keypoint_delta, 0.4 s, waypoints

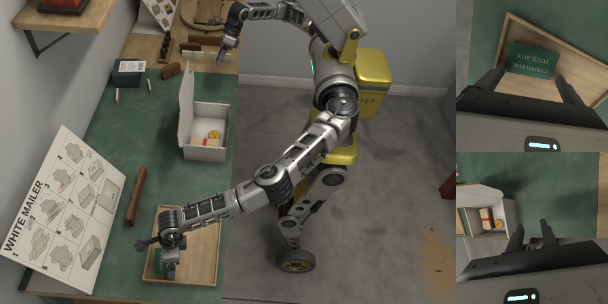R -6 901 1226, -35 89 -29, -2 31 95, 34. L -137 1058 452, -7 100 -1, -13 0 99, 103. Base. Camera 1082, 3 77 64, 100 -4 0

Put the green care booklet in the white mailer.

R500500500 L500504500500500501499500500 B501500500
